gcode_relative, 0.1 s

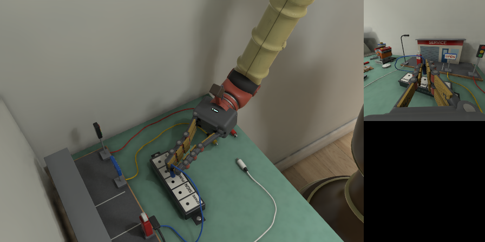R 685 -125 80, 86 51 -11, 51 -86 1, 11. Camera 819 283 734, -22 -61 -76, -93 38 -3

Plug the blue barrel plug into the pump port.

G91 G1 X0.0 Y-0.3 Z-2.8 A0.0 B0.0 C0.0 S0.0
